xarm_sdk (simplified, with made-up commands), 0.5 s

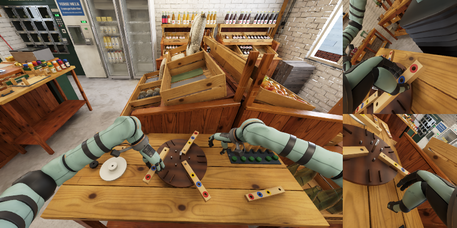R 503 -203 925, -2 2 -100, 76 66 0, 41, tips 12 12 104, 17 67 106, 3 66 105. L 396 74 935, 0 0 -100, 42 91 0, 18, tips 12 -23 104, 18 -54 105, 3 -55 105. Base. Head 1 32. Camera 135 0 1411, 79 1 -61, 1 -100 0
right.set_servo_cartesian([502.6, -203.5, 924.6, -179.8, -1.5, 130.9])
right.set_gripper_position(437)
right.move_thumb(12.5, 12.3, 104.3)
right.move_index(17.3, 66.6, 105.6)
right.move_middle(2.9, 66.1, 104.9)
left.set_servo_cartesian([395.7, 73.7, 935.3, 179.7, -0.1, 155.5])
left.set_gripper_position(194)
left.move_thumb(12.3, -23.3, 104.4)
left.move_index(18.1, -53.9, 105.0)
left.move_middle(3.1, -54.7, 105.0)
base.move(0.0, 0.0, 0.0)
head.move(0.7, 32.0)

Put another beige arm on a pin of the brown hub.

right.set_servo_cartesian([401.4, -303.3, 908.6, -179.4, -0.7, 113.5])
right.set_gripper_position(435)
right.move_thumb(12.5, 11.6, 104.3)
right.move_index(16.9, 66.5, 105.5)
right.move_middle(2.9, 65.9, 104.8)
left.set_servo_cartesian([358.0, 33.4, 916.0, 180.1, -0.3, 149.3])
left.set_gripper_position(42)
left.move_thumb(14.7, -47.2, 95.7)
left.move_index(17.1, -38.5, 99.2)
left.move_middle(3.7, -46.0, 101.3)
